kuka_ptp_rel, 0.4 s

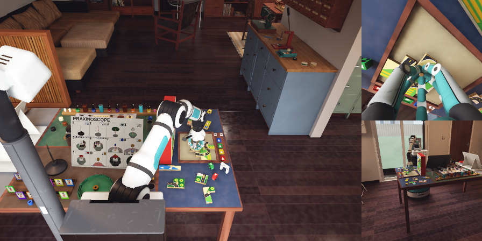R joints 26 59 70 0 50 -8, 661 -294 826, 1 -1 -100, 95 -31 2, 6, tips 0 -11 146, 10 -3 146, 6 9 147, -7 9 146, -11 -3 147. Torso joints 689. Base. Camera -452 -154 1880, 80 -3 -60, -2 -100 2

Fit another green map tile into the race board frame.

PTP_REL {A1 0.11, A2 0.15, A3 1.18, A4 0.03, A5 -2.34, A6 -0.16}
GRIP(0.0)
SET_little({little_x 0.4, little_y -1.1, little_z 0.3})
